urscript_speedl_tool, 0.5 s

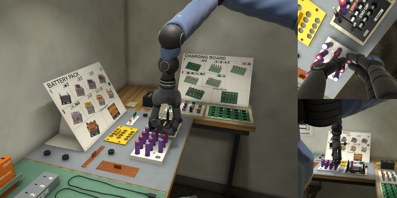R 71 443 834, -1 100 0, 98 1 20, 4, tips 0 -14 177, 15 12 178, -15 13 178. Base. Camera 1320, 0 35 94, 100 -1 0

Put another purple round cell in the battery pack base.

speedl(in_tool([0.064, -0.001, -0.142, 0.01, 0.00, 0.03]), a=5)
rq_move(255)
set_thumb([0.000, 0.000, 0.000])
set_index([0.000, -0.003, 0.001])
set_middle([0.000, 0.000, 0.000])
set_base([0.000, 0.000, 0.000])
